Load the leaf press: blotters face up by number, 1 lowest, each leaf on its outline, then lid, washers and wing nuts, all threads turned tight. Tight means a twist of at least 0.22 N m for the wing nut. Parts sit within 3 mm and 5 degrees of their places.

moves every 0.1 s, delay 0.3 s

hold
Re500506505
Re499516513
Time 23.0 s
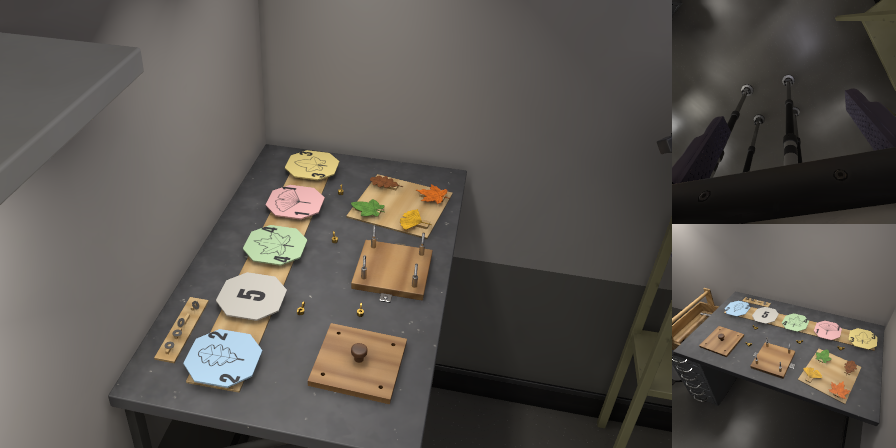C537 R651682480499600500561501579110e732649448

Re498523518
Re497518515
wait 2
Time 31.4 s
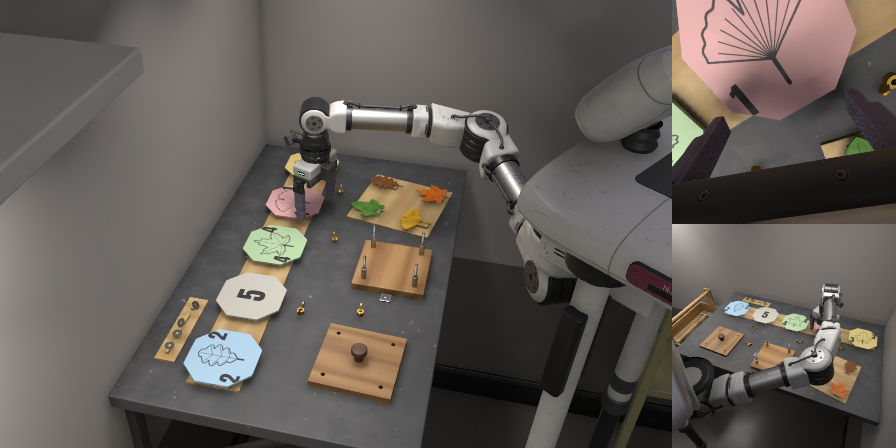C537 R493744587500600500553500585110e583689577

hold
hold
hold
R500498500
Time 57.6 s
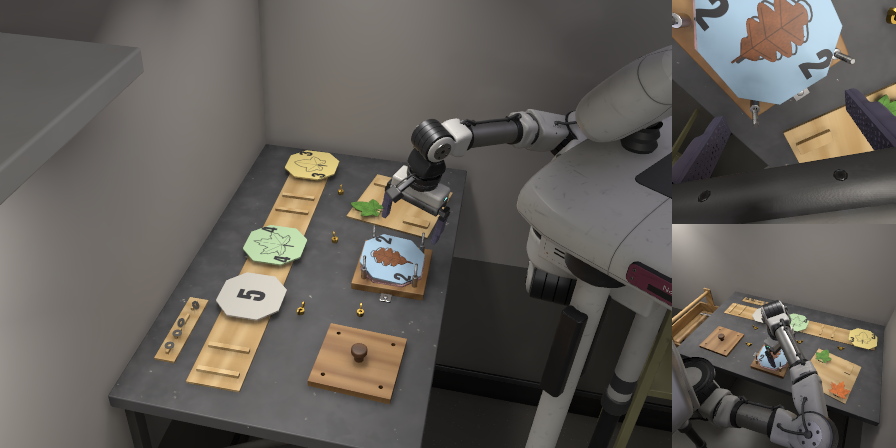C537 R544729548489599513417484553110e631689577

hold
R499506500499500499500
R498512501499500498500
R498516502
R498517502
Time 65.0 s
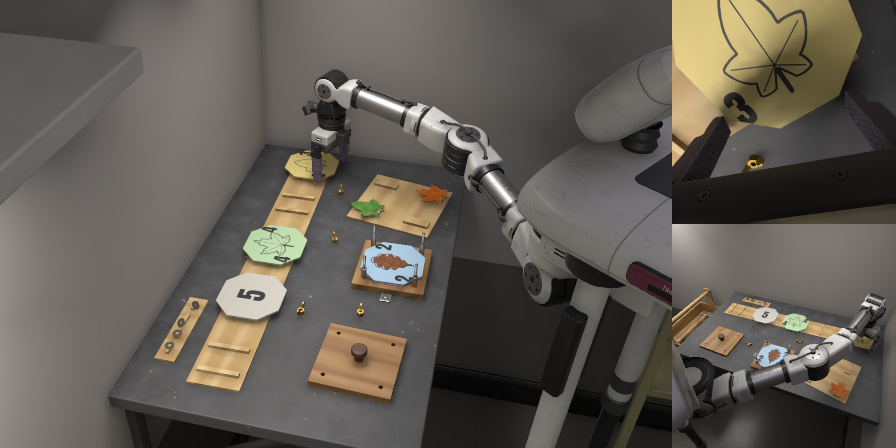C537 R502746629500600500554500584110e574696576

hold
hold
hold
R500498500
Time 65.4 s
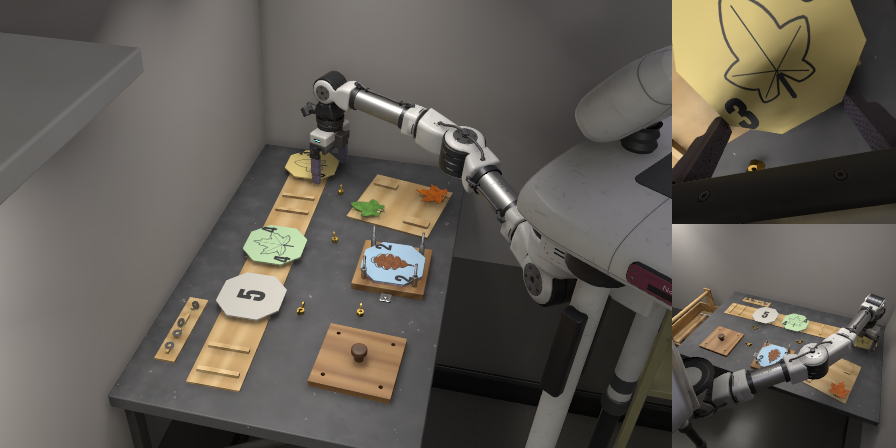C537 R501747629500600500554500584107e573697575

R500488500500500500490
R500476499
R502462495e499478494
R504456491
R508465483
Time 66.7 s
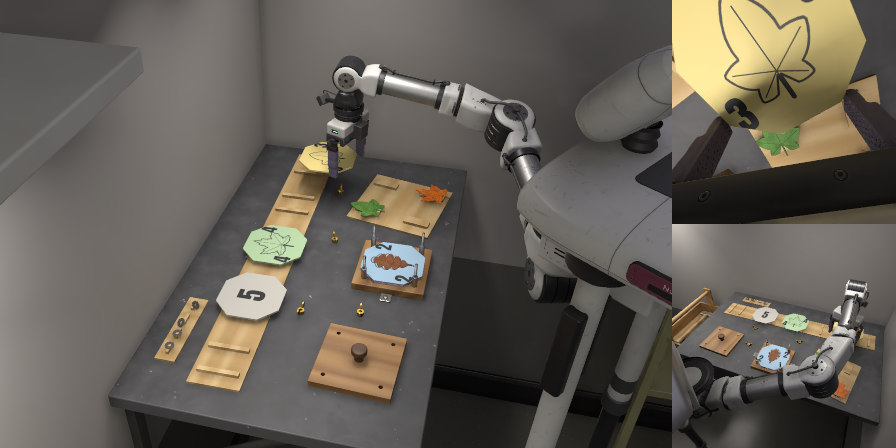C537 R513727603500600501554499584107e596683578

R528501438e529492495
R528501438e526492494
R528501438e520507500
R528500438500501500500e515510502
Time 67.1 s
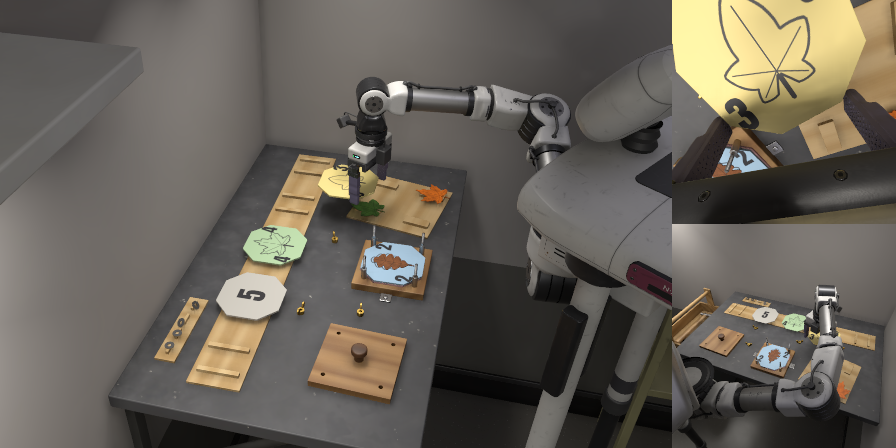C537 R523727580500600501555500584107e613679577

R528501439e512501498
R527501441e509493495
R525500445e505492496
R519500458e499500501
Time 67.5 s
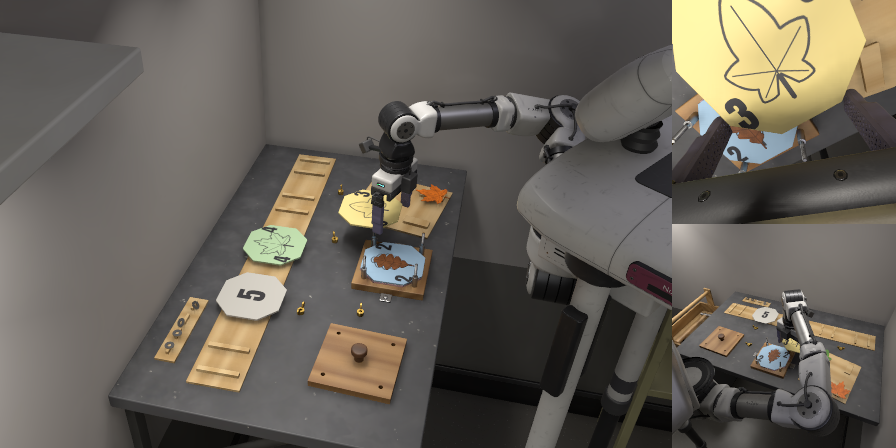C537 R536727551500600501555499583107e622679576

R513500471e493510506
R506501485e493512506
hold
R500500499
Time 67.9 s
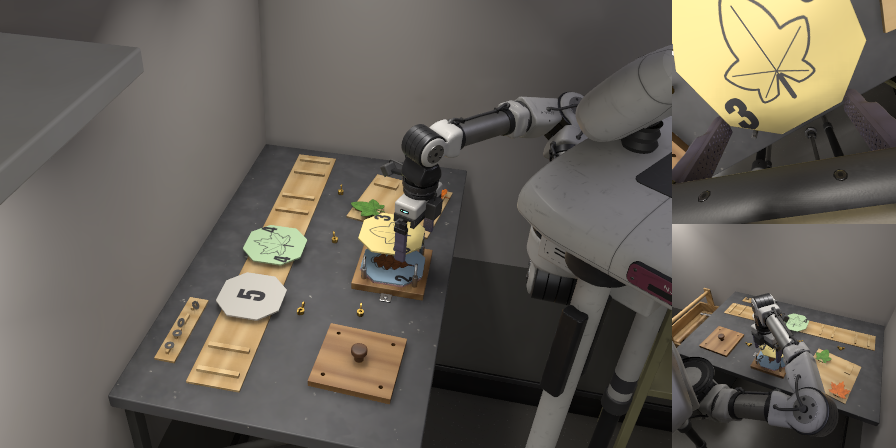C537 R546727530500600501555499583107e624676574

hold
hold
hold
R500511500
R501521500500501500500
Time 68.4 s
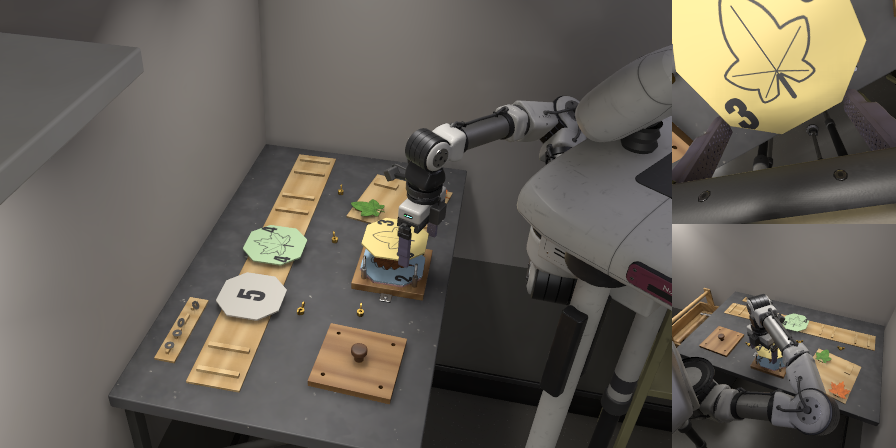C537 R547727528500600500555500583107e623679576

R501524500
R500520500
R499512500
R500505500
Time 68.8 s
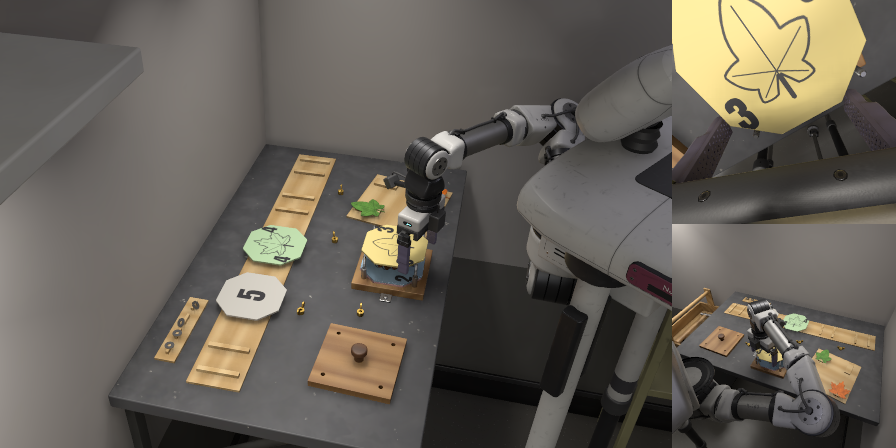C537 R547732528500600500556500583107e623681577

hold
R500501500
hold
R500500500
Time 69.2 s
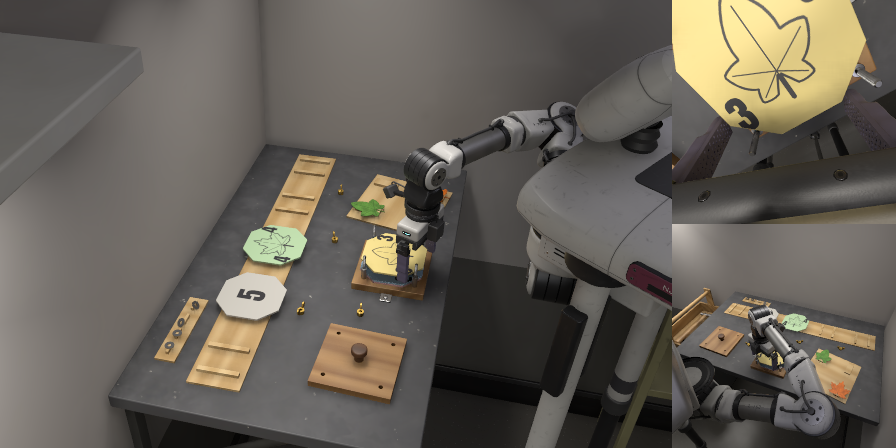C537 R547738528500600500556500583107e622684577

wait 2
R500501500
R500502500
R499504501
R499507501
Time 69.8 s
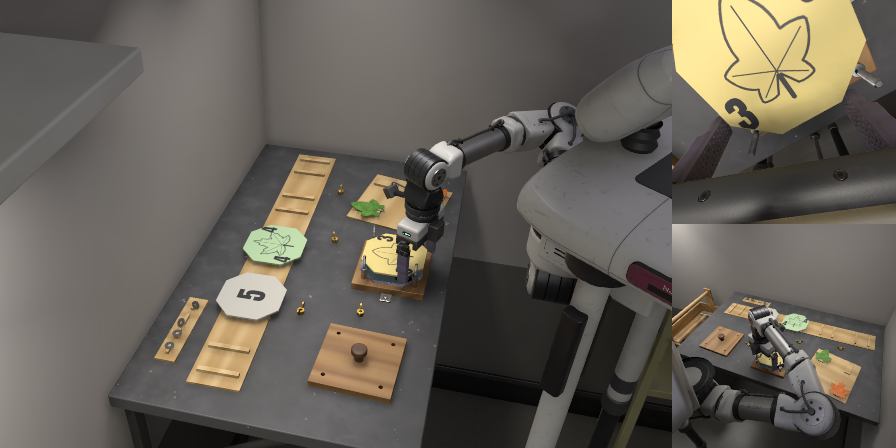C537 R547738528500600500556500583107e622684577

R500508500
R500507499500500500510
R500504500
hold
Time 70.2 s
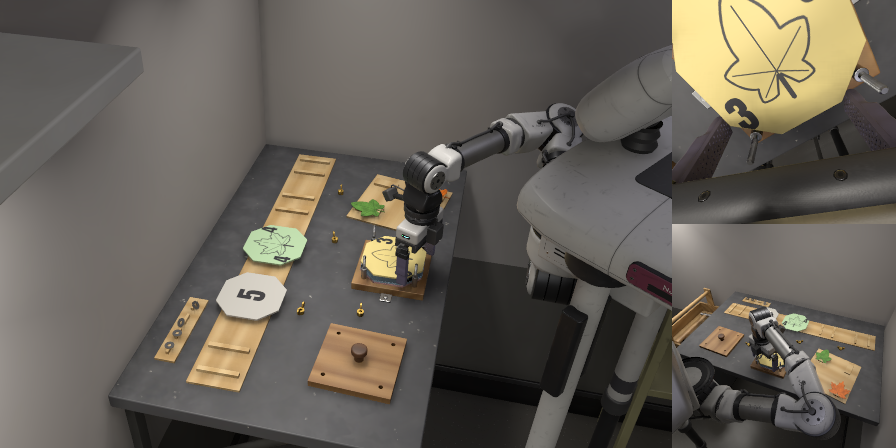C537 R547740528500600500556500583107e622685578

hold
hold
hold
hold
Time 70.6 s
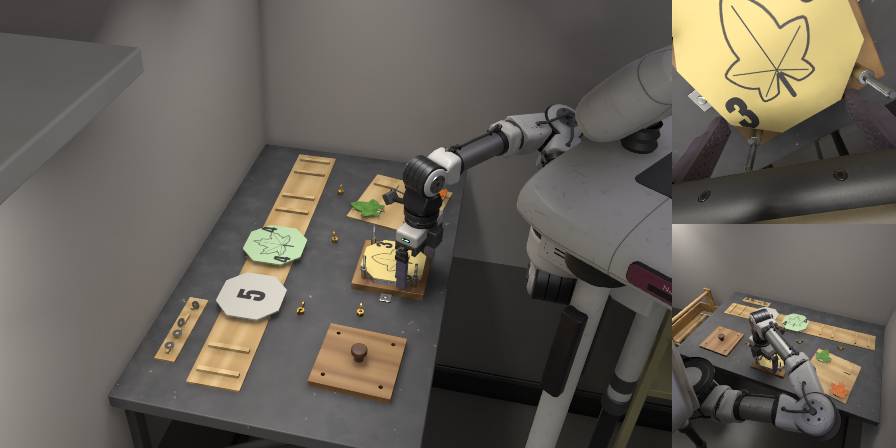C537 R547742528500600500556500583110e622685578

R500491500
R500481500e502490496
R500473500e503486495
R500471502
R495477514500499500500
R489486528500498500473
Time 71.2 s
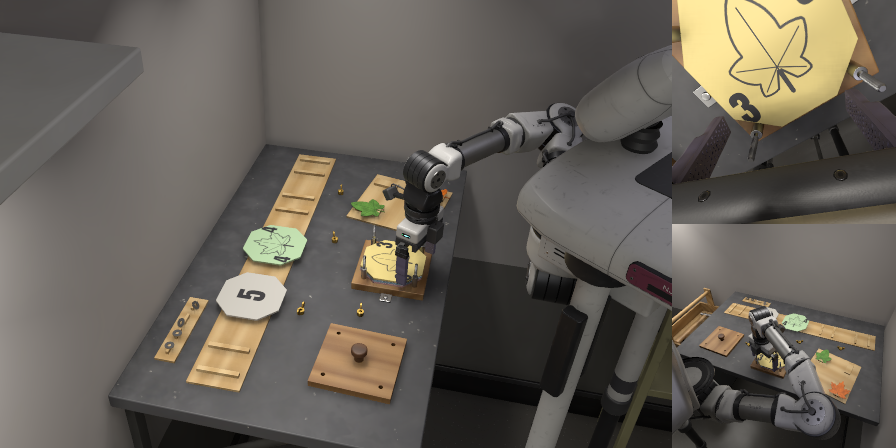C537 R547738528500600500556500583110e623684577

R483492544500496500500
R479495555500495500500e499511504
R477498560500495500500e496510504
R477500561500495500500e492509504
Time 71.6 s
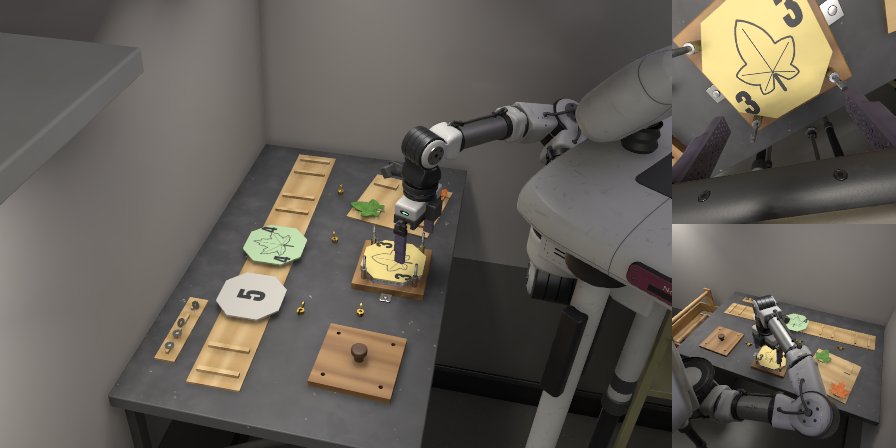C537 R544728534500600500555500584110e624682577

R477504561500495500500e488511505
R477509561501496500500e485511505
R478514557501496500500e484512505
R481517551501496501500e484513505
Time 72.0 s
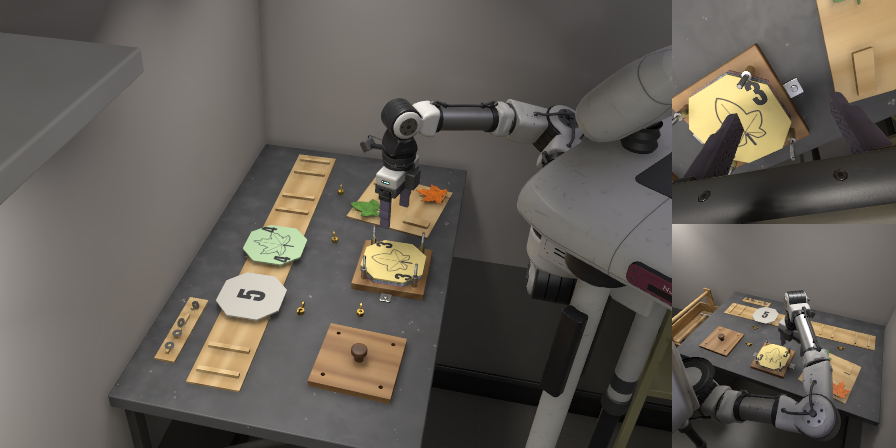C537 R535727559500600499549501587083e622687578

R485516538501497501500e486511504
R490511525e491506502
R495506512501499500500
R498502504
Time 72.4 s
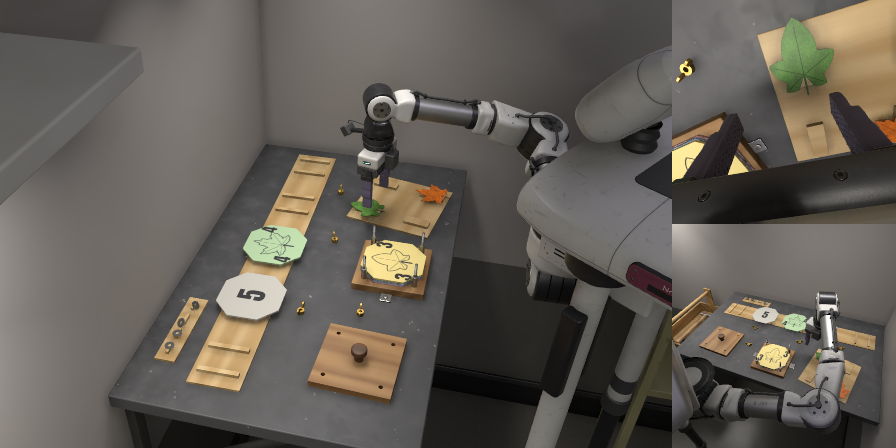C537 R526732583500600499543501590083e615692581

hold
hold
hold
hold
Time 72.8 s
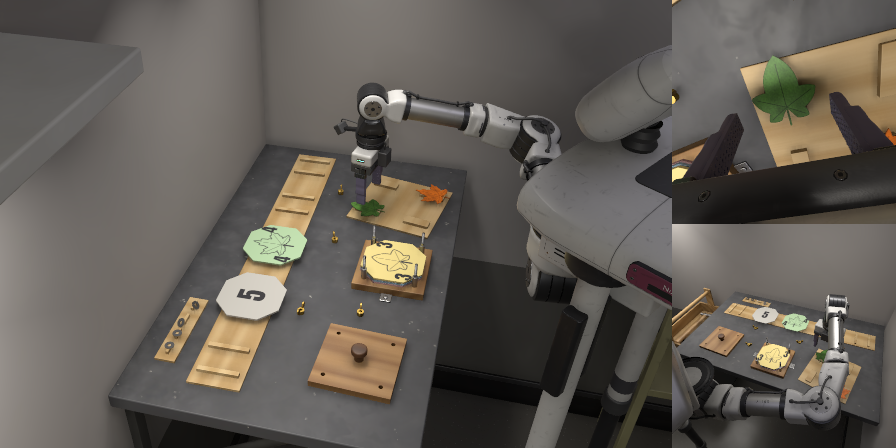C537 R524735590500600500541500591083e612694581

R499512500
R498524500500499500500
R498527500
R498523500500499501491
R499513500e502503500
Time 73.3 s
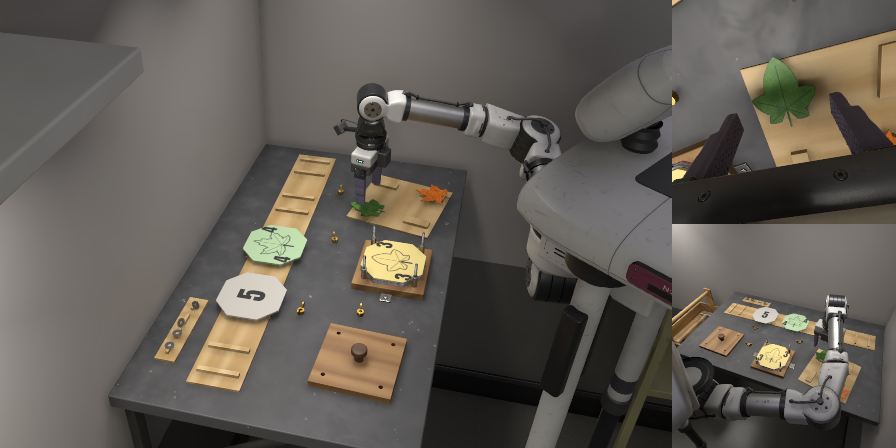C537 R524737590500600500541500591083e612695581

R500505500500500500500e500500500
Re500499500
hold
hold
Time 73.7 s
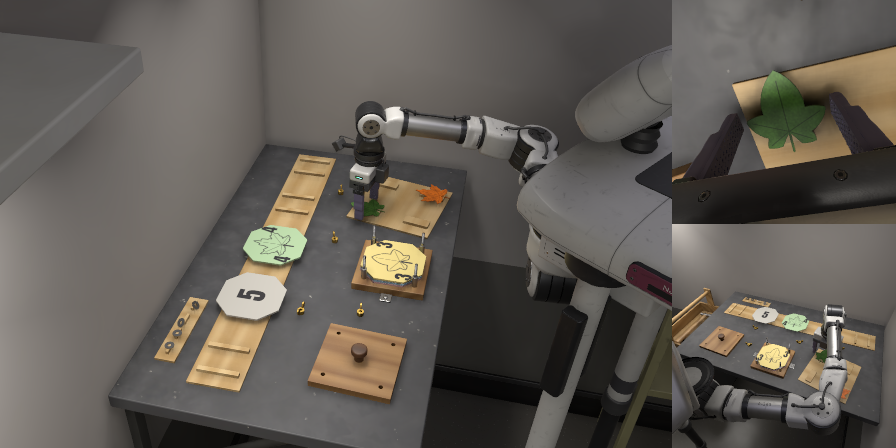C537 R523747590500600500540500592083e613699582

R500498500
R500488500
R500475499
R501461495500499500500
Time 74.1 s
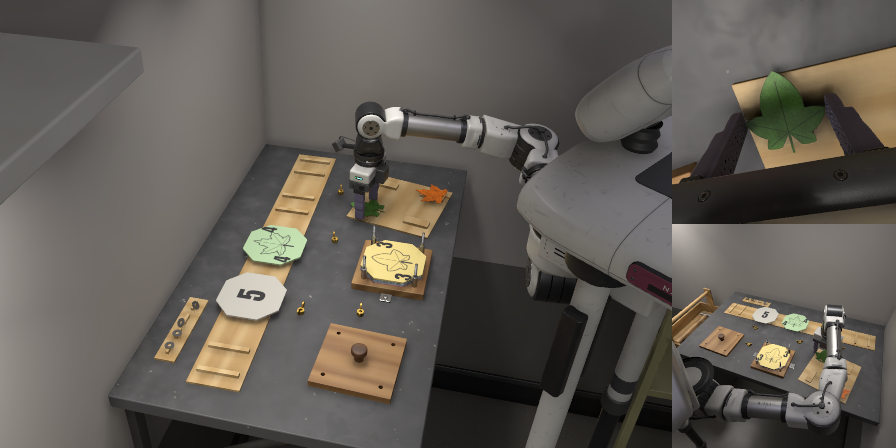C537 R523747590500600500540500592074e613699582

R503455490e499475495
R505467481500498500500e505468492
R507483471500497500500e509473492
R509495457500496500500e511485495
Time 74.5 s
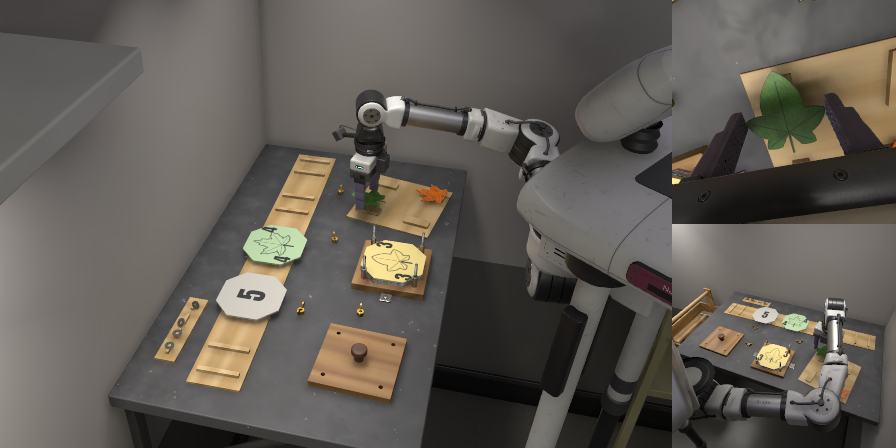C537 R523737589500600500540500592074e612695582

R512499445500495500500e510493497
R514500437500494500500e508496498
R515501435500493499500e503495498
R515501437499493499500e499491497
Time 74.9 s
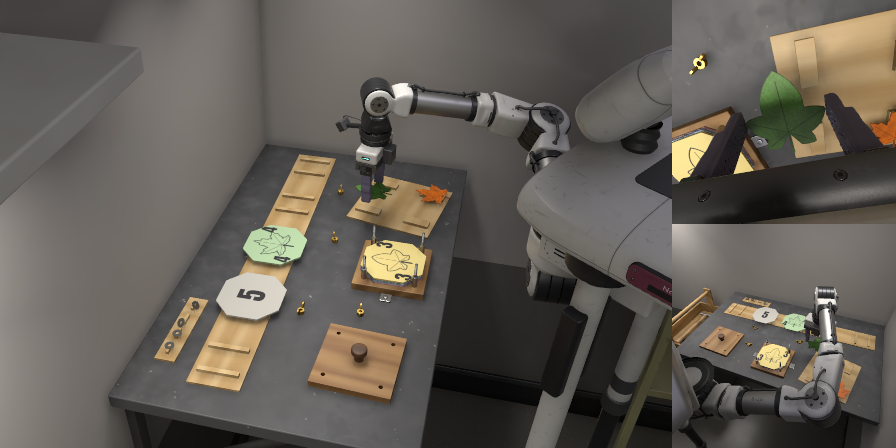C537 R526727577500600500536500593074e615684579

R513501441499494500500e493498500
R510500455499496500500e490503502
R507501470499497500500
R503500485
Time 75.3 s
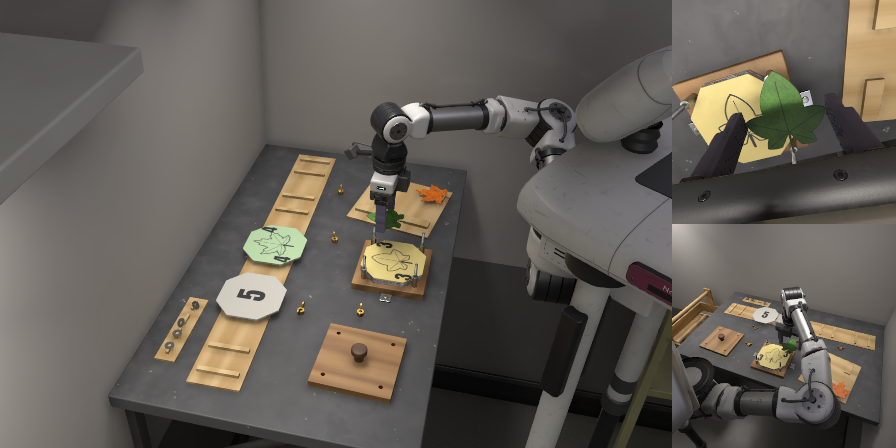C537 R531727553500600501528499596074e617681577

R501500495
hold
hold
R499508501
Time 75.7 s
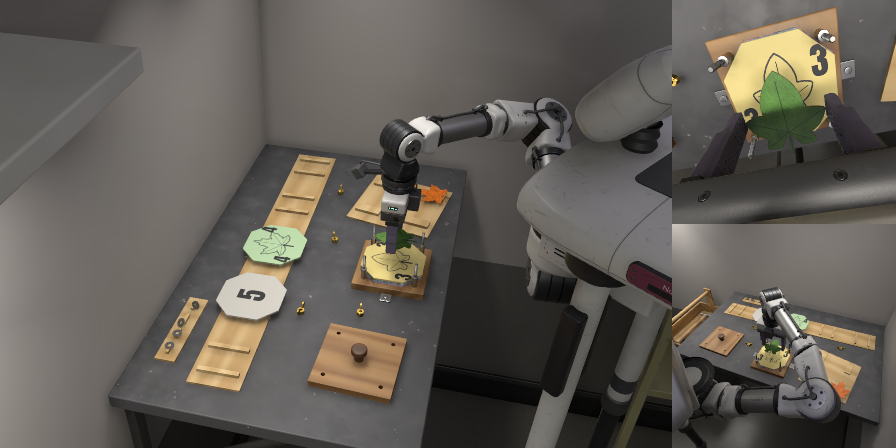C537 R535727535500600500522500597074e614682578

R499517501
R499525500
R499527500
R500522500
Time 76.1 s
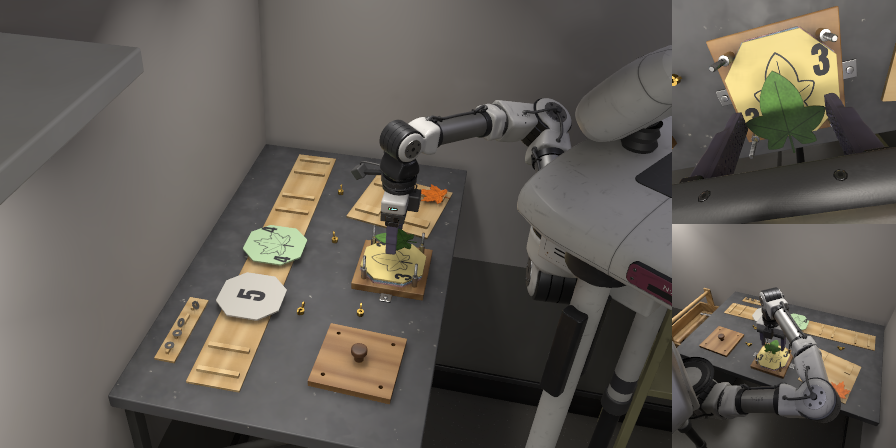C537 R535728535500600500522500597074e614682578

R500514500500500500508
R500507500
hold
hold
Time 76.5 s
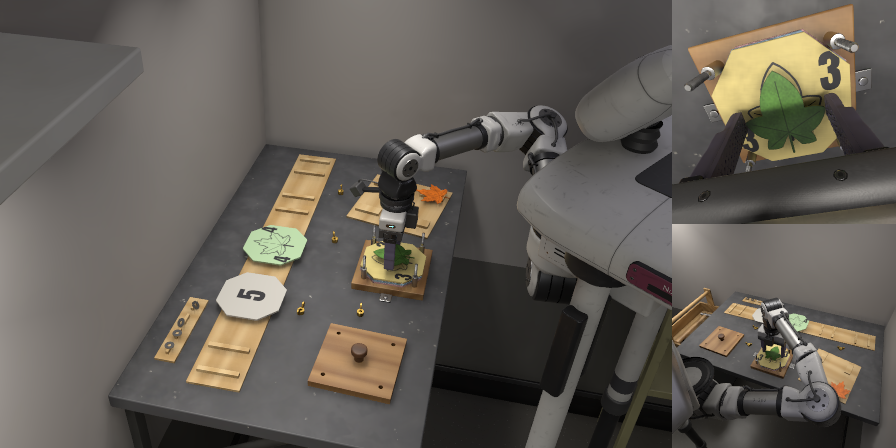C537 R535738535500600500522500597074e614687580

hold
hold
R500492500
R500484500e501490497
R500476500e501486496
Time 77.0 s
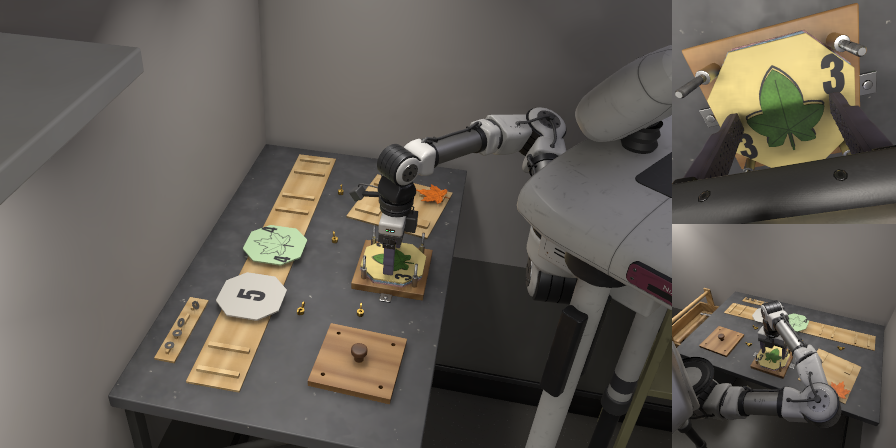C537 R535741535500600500522500597082e613688580

R498473500500501500528e499486496
R486478503500503500500
R472485505500505500500
R455492508500509500500
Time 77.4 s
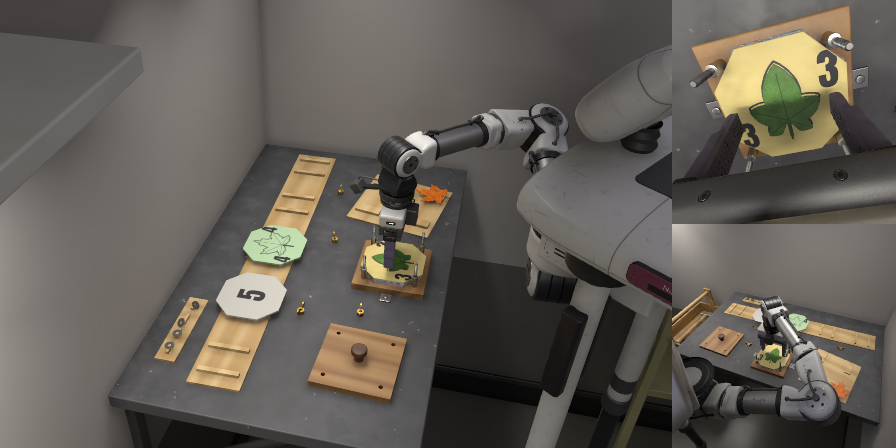C537 R535735535500600500522500597082e614685579

R443496511500511500500
R437503512500512500500e448494491
R436508512500513501500e449498489
R440512511500512501500e451505489
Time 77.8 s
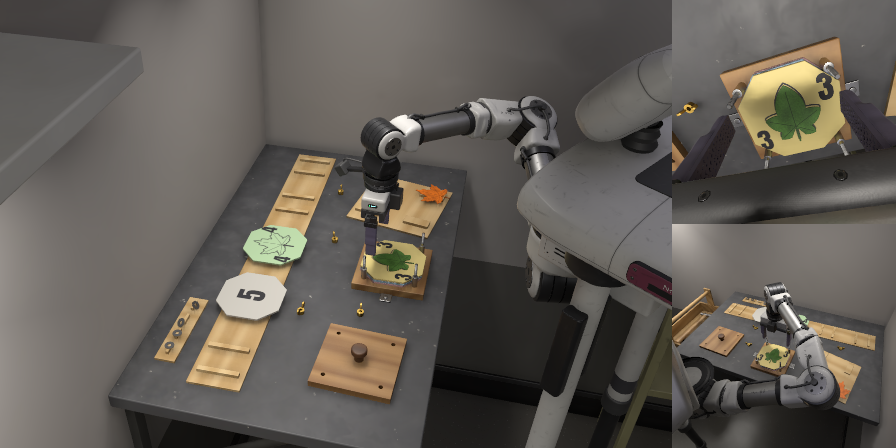C537 R523727538500600500530500595108e604680578

R446514510500510501500e455507488
R459512508501508501500
R473508505501506501500
R487505503
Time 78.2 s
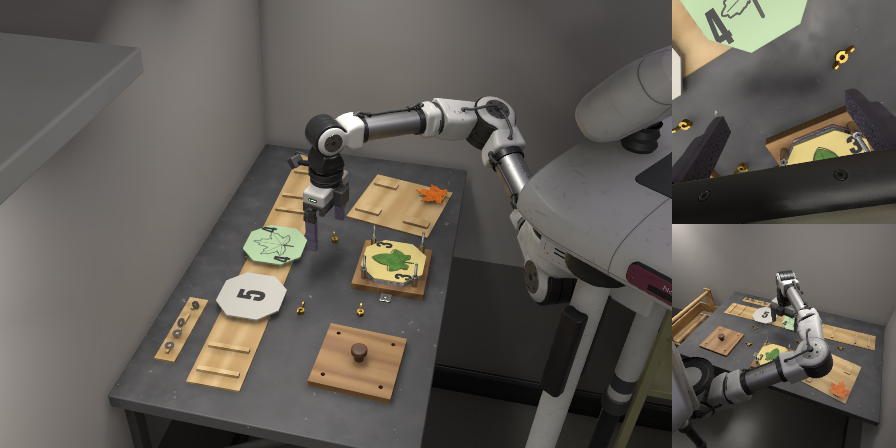C537 R497730543501600499547500588110e582680573

R495502501
hold
hold
R501509499
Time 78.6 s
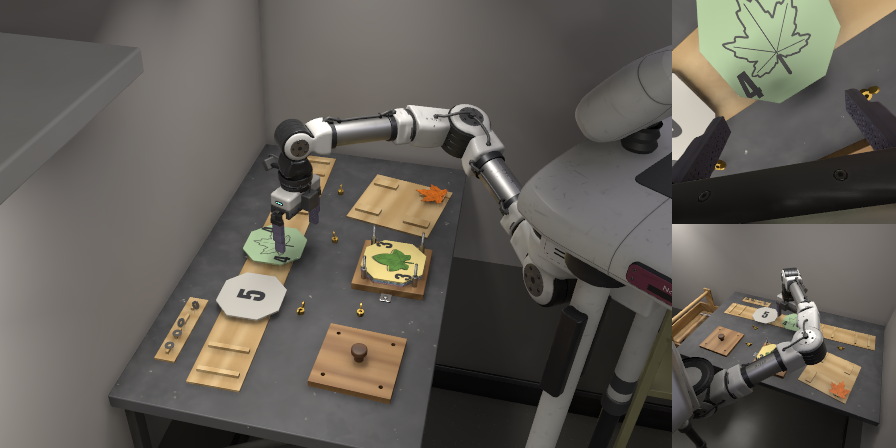C537 R484734545500600500554500584110e571682570

R501519499500499500500
R500524500
R499523500
R498517500e500507502
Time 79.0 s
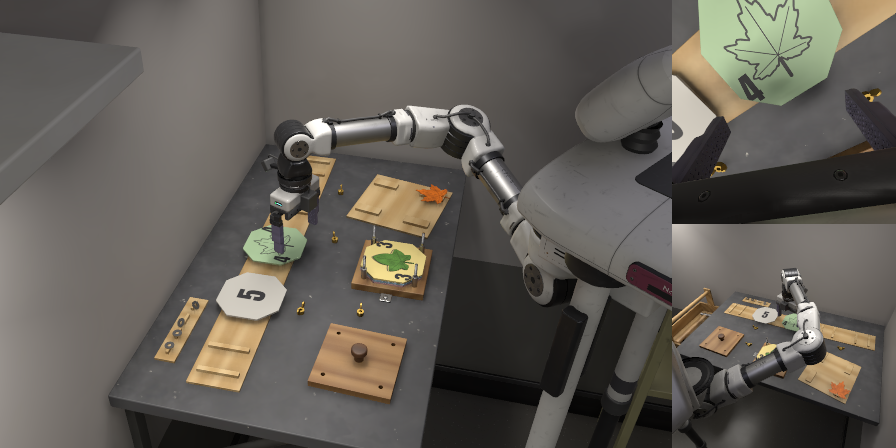C537 R484735545500600500554500584110e571683570

R498512501e498503500
R498507502
R497504502500500500490
hold
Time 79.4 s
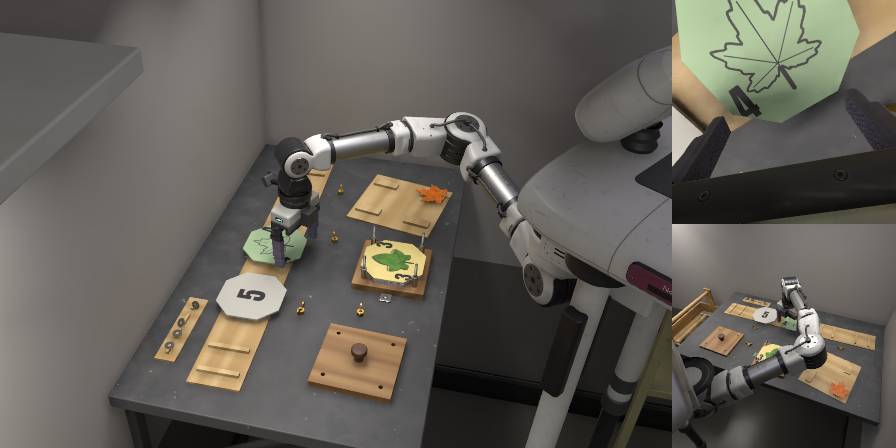C537 R484744545500600500554500584110e571687572

hold
hold
R500498500
R500488500
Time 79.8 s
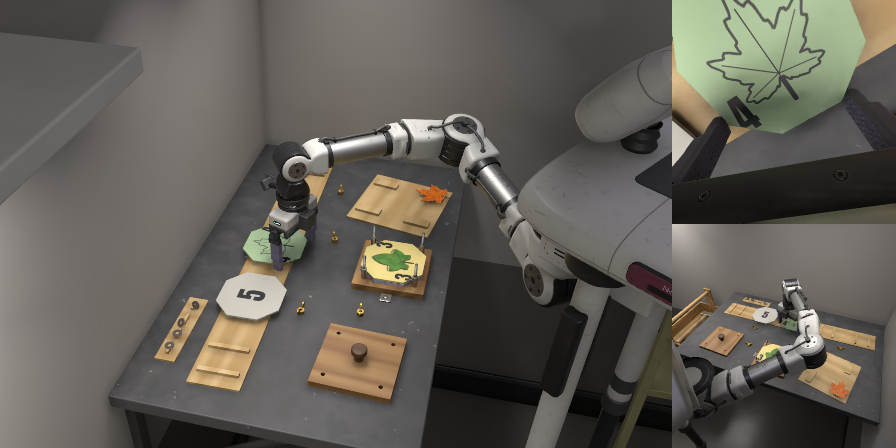C537 R483746546500600500554500584108e570688572

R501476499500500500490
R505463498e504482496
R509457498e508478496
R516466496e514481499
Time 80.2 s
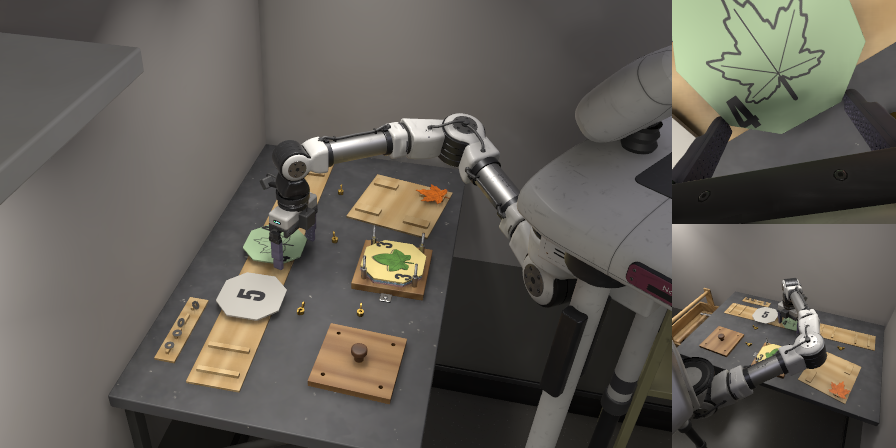C537 R483745546500600500554500584107e570687571

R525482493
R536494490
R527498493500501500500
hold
